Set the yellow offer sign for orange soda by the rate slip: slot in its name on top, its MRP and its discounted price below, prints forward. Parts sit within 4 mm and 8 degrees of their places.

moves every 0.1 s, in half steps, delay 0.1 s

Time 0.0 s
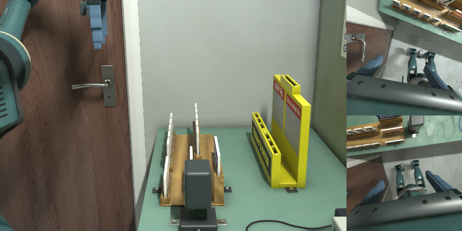C518 R461531477500600501507501400110e433489408 L446545556500600500506500400110e384507594

hold
B504499495
B514495484
B528489468
B540484453
B549480442
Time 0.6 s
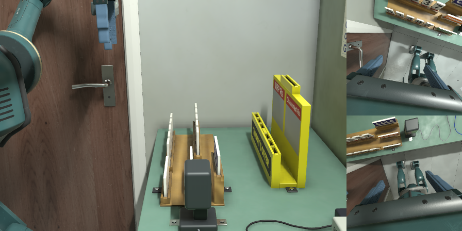C518 R471531466500600500498500400110e438489399 L463545546500600500498500400110e405507589

B554477437
B556477435
B553478438
B546481445
B536485457
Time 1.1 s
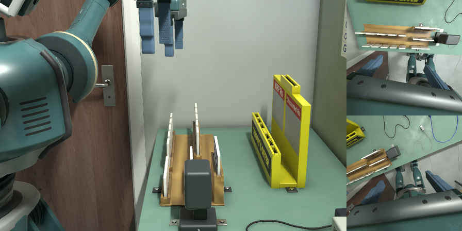C518 R496532431499600501475501403110e448489374 L507546511499600500475500403110e459506567

B524491471
B510496487
hold
hold
hold
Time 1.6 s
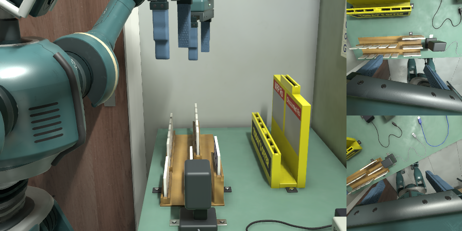C518 R499531423500600501470501405110e449489369 L514545503500600500470500405110e470506560

hold
hold
hold
L498516495500482500460
L495534490500458500460
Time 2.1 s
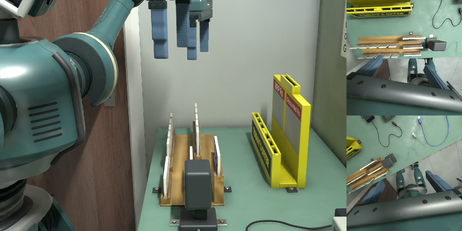C518 R499531423500600501470501405110e449489369 L514547502500600500475500403108e470506560

L494554483500434500460
L491570478500416500460
L490580475500404500460
L490582475500400500460
L490582475500400500460
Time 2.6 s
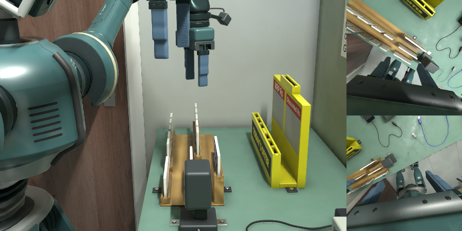C518 R499531423500600501470501405110e449489369 L511565496499600501548501413063e469502557

L490582475501400498467e515472465
L490582475501400498500e531490473
L490582475500404500500e547508483
L491578479498422499500e549514484
L493572485498442499500e546516485
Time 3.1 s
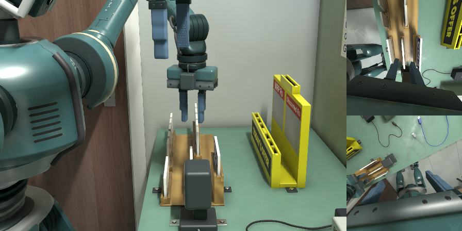C518 R499531423500600501470501405110e449489369 L509587490499600501598501479030e478500549

L496564492500464500500e542522490
L500556496500482500500e536520490
L501548498e529514490
L500546500e529520496
L500546500e531530503
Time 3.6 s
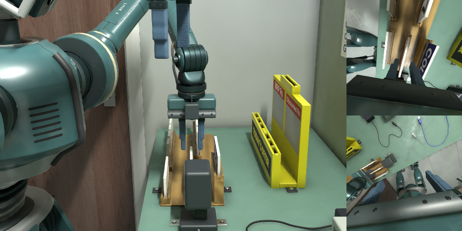C518 R499531423500600501470501405110e449489369 L508602489499600501600501496030e488505546

L500542500e528526500
L500526500
L500510500
hold
hold
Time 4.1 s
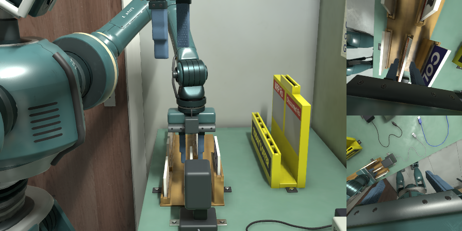C518 R499531423500600501470501405110e449489369 L508608489499600501600501496030e492508546

L500500500500500500470
hold
hold
hold
hold
hold
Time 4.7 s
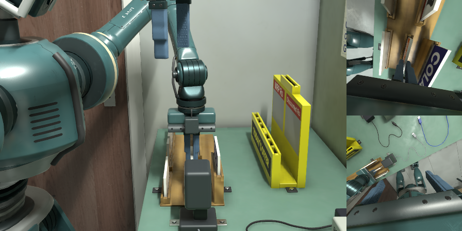C518 R499531423500600501470501405110e449489369 L508608489499600501600501496005e492508546

L502496501
L500474500
L500448500
L500428500
L500416500
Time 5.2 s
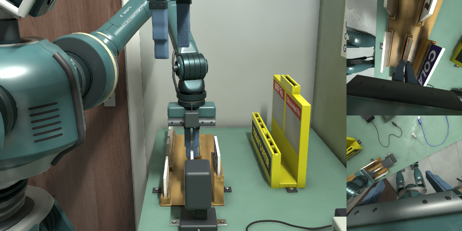C518 R499531423500600501470501405110e449489369 L508603489499600501600501496005e489507548

L501410503
L505408504
L518412515
L534420530
L555434546
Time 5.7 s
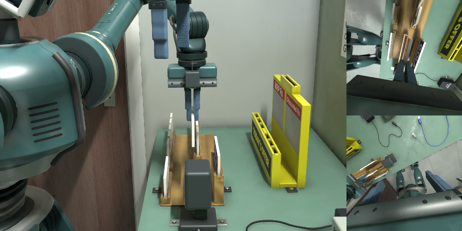C518 R499531423500600501470501405110e449489369 L511577491499600501600501496005e476505555

L568450557
L577460563
L580466566501500498500
L582468567
L582468567
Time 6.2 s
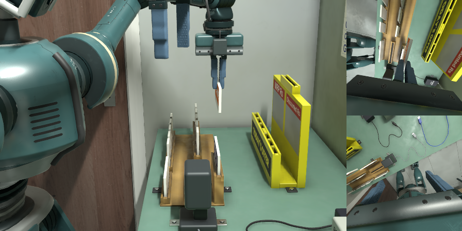C518 R499531423500600501470501405110e449489369 L530564507499600500600501496005e477508558

L582468567
L583466565
L583466565
L583468563
L586472555
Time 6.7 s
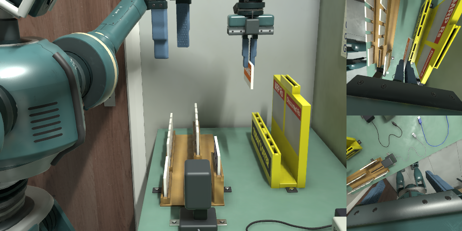C518 R499531423500600501470501405110e449489369 L552555524499600500600501496005e485507552

L590478544
L592486528
L589498512
L568514502
L541526498
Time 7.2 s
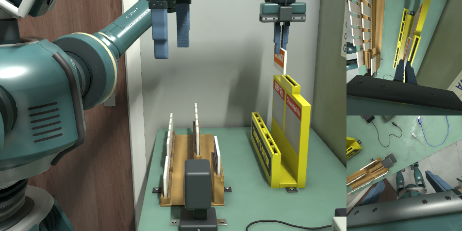C518 R499531423500600501470501405110e449489369 L574551533499600500600501497005e503511534

L520524499
L507518498501500498500
L501512498
hold
L500502500
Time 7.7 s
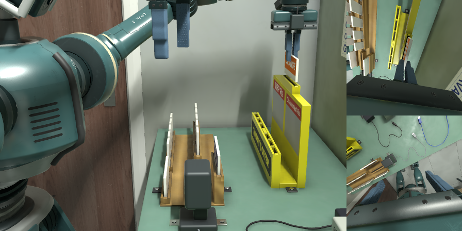C518 R499531423500600501470501405110e449489369 L578556533500600501600500497005e504513534

hold
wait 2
L499508502
L501514503
L501518503
L500518500
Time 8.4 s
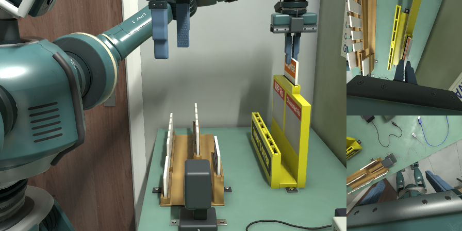C518 R499531423500600501470501405110e449489369 L578559533500600501600500497005e504514534

L500516500
L500514500
L499512502
L500508500
hold
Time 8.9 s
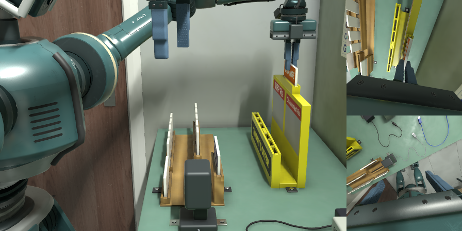C518 R499531423500600501470501405110e449489369 L578562533500600501600500497005e504514536

hold
L502500501500500500519
hold
L500500500
hold
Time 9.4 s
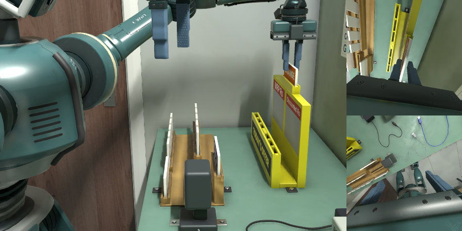C518 R499531423500600501470501405110e449489369 L578562533500600501600500497024e504514536

hold
hold
L500488500
L498468499
L477460500
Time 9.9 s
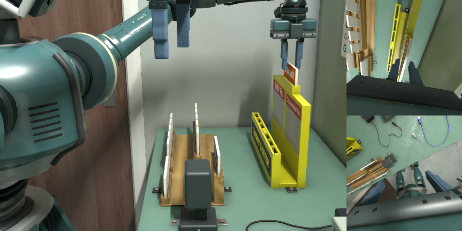C518 R499531423500600501470501405110e449489369 L578559533500600501600500497024e504514535

L442468502
L411486510e420478583
L399506518
L401528525
L408544534
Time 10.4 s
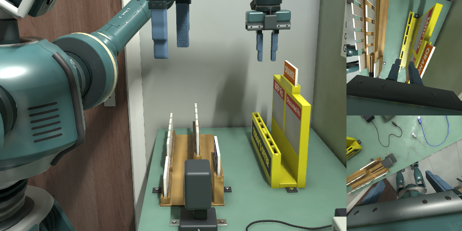C518 R499531423500600501470501405110e449489369 L557558536501600501600499496024e484511555

L414552541
L416554543
L429546537499500502500e450600565
L450534524e473592543
L466524517e490582526
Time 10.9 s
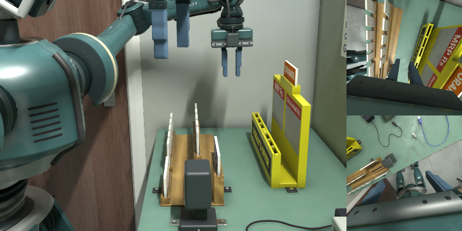C518 R499531423500600501470501405110e449489369 L538570545501600500600499496024e470532573

L474518512e496566516
L478516509e479514509
L476516512e457462506
L470516517e452454503
L457526523e432444500
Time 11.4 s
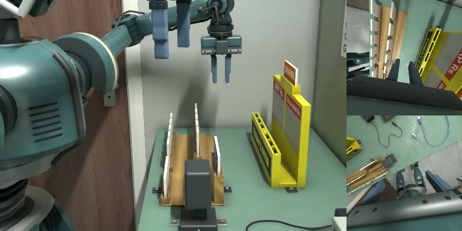C518 R499531423500600501470501405110e449489369 L531574548500600501600500496024e463534576

L437542532e410438496
L421550541e400446493
L416552541
L416554541
L416554541e413490487
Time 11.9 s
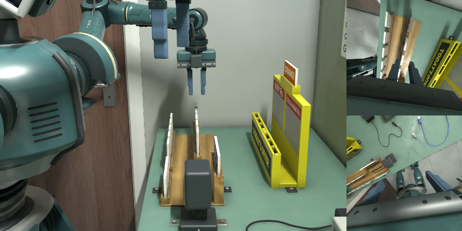C518 R499531423500600501470501405110e449489369 L514585557500600500600500495024e443523575

L422556537e426500487
L432558533
L450558526
L468556516
L484554509500498500500
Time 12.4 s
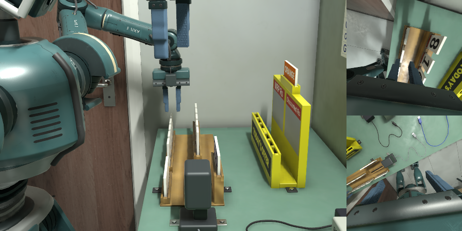C518 R499531423500600501470501405110e449489369 L496602566500600500600500495024e425522571

L495550502
L500536500
L500516500
L500504500
hold
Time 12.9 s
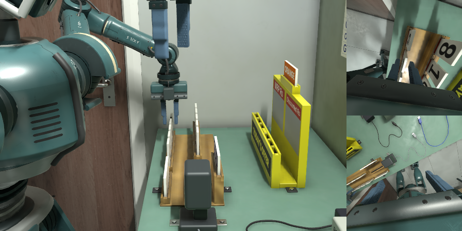C518 R499531423500600501470501405110e449489369 L495610566500600500600500496024e427523572

hold
L500500500500500500476
hold
hold
hold
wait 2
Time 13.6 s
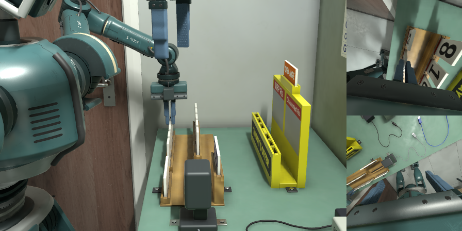C518 R499531423500600501470501405110e449489369 L495610566500600500600500496005e427523572

L500494500
L500474500
L500450500
L500428500
L503416499
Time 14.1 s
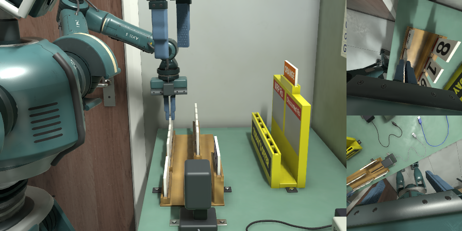C518 R499531423500600501470501405110e449489369 L495602566500600500600500496005e424521570

L509412499e488492493
L519416501
L546432502
L575452504
L596476506500502500500
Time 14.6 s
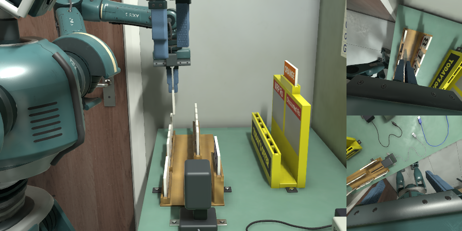C518 R499531423500600501470501405110e449489369 L502581566500600500600500496005e430519571

L603496509
L605504509
L605504509
L600504507
L593506507503502499500e602592506
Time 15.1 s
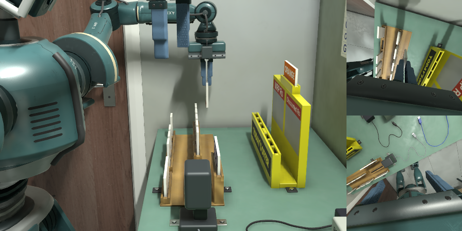C518 R499531423500600501470501405110e449489369 L530580568500600500600500495005e458530576

L571506505e587610502
L545506504500500500500
L533502504
L529504502e554570482
L529504502e538526484
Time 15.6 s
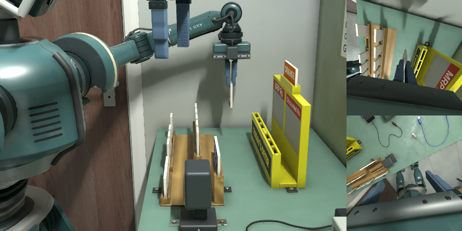C518 R499531423500600501470501405110e449489369 L545581569500600500600500495005e476555573

L531500503e531506486
L542504501500500500500e543508477
L565506498e565506462
L571510499e570502456
L558516498
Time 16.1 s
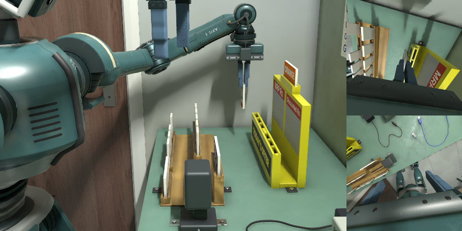C518 R499531423500600501470501405110e449489369 L558582569499600500600501495005e491557565

L534520500
L515518501
L504514500
L500508500
L500504500
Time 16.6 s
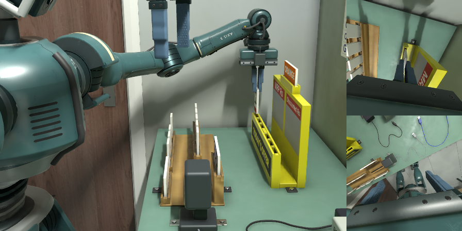C518 R499531423500600501470501405110e449489369 L564586569500600501600500495005e494558562

hold
hold
hold
L502506501500498500500
L502514501
L503520499
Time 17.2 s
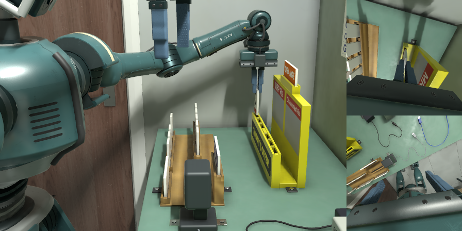C518 R499531423500600501470501405110e449489368 L564588569500600501600500496005e494559562

L500518500
L500516500
L500516500
L500512500
L500506500
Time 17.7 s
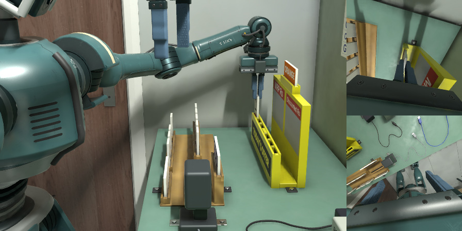C518 R499531423500600501470501405110e449489368 L564592569500600501600500496005e493560563

L500502500
hold
hold
L500502500500500500519
hold
hold
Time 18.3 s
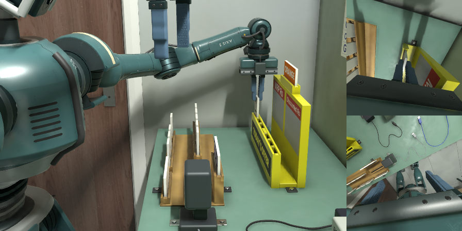C518 R499531423500600501470501405110e449489369 L564593569500600501600500496018e492560563

hold
hold
hold
L500490500
L496472499
L477466492
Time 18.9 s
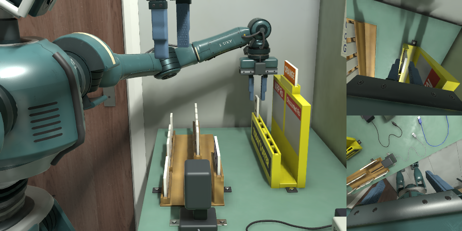C518 R499531423500600501470501405110e449489369 L564591569500600501600500496024e493559563

L446476480
L421488473
L409496468
L407502463
L405504463
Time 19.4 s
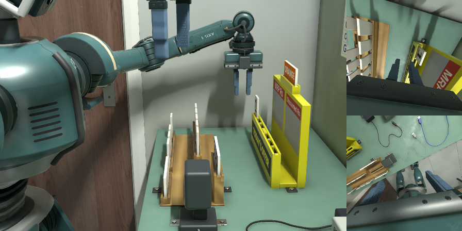C518 R499531423500600501470501405110e449489369 L547587563500600501600500496024e472550575

L405504463
L407506463
L412512467e420450502
L419520470
L438530477
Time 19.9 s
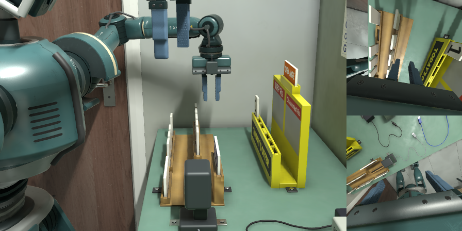C518 R499531423500600501470501405110e449490369 L522590554500600501600500496024e449534578

L462540486
L483544494
L494544498499502502500
L498534499
L500518500
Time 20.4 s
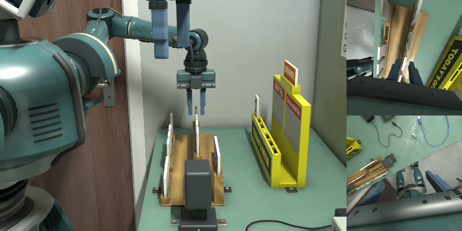C518 R499531423500600501470501405110e449489369 L515600551499600500600501495024e446532577

L500506500
hold
hold
L500500500500500500476
hold
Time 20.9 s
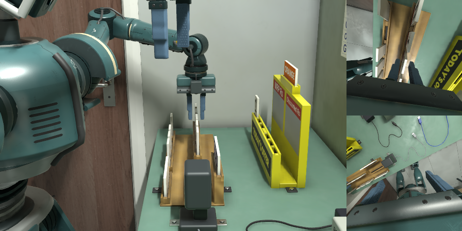C518 R499531423500600501470501405110e449489369 L515601551499600500600501495019e446532577

hold
hold
hold
hold
L500496500
L500474500
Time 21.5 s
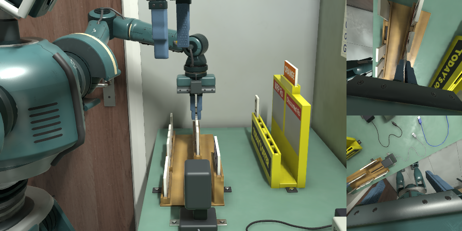C518 R499531423500600501470501405110e449489369 L515601551499600500600501495005e446532577

L502448501
L506426500
L516416502
L544426508
L574446514
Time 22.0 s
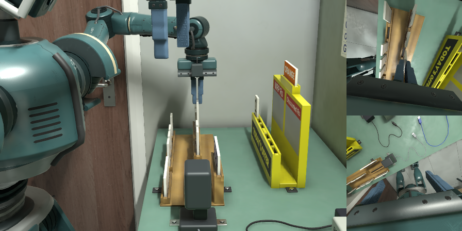C518 R499531423500600501470501405110e449489369 L517587551500600500600500495005e446531577

L597476521
L607498523
L608510521501498498500
L603514517e615594460
L593512509e598548453
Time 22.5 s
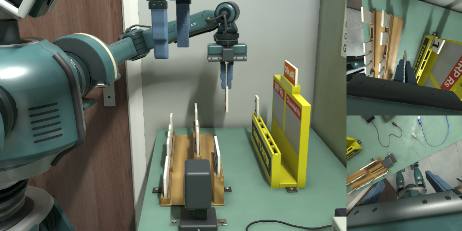C518 R499531423500600501470501405110e449489369 L543581557499600499600501496005e478555572

L585506502e581516453
L570510500e561504461
L556520499
L536522501
L517518500
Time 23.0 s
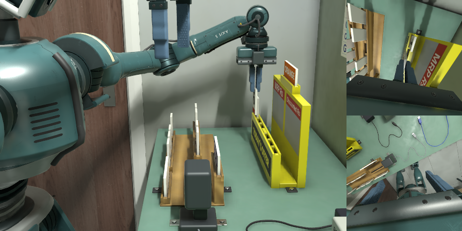C518 R499531423500600501470501405110e449489369 L562584557499600500600501496005e493558563

L504512501
L500508500
L500504500
hold
hold
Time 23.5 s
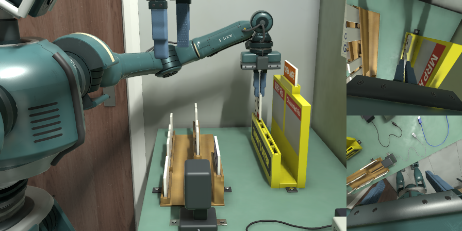C518 R499531423500600501470501405110e449489369 L563586557500600501600500495005e493558563

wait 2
L500508500
L502514501499500502500
L502518501
L502518501
L500518500
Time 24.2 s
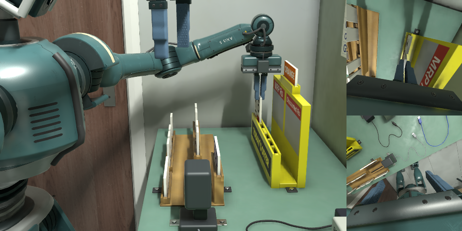C518 R499531423500600501470501405110e449489369 L564590557499600500600501495005e493559563

L500516500
L500512500
L500506500
L500502500
hold
hold
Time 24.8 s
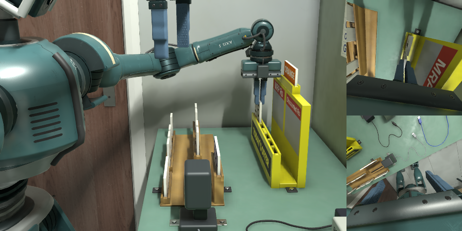C518 R499531423500600501470501405110e449489369 L564593557499600500600501495005e492560563

L500502500500500500519
hold
hold
hold
hold
hold
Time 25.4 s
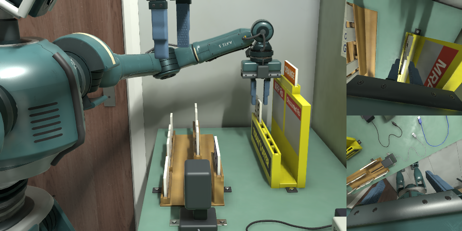C518 R499531423500600501470501405110e449489369 L564593557499600501600501495024e492560563

L498488499
L492468499
L467466490
L433484479
L408504472
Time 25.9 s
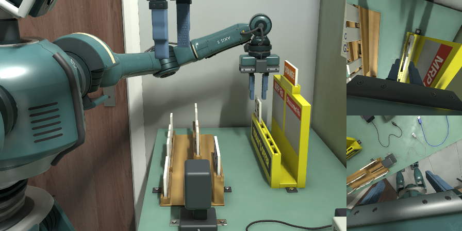C518 R499531423500600501470501405110e449489369 L559588555500600501600500495024e487558567

L397512468500500500500
L394514465
L394516463
L394516465
L394518465
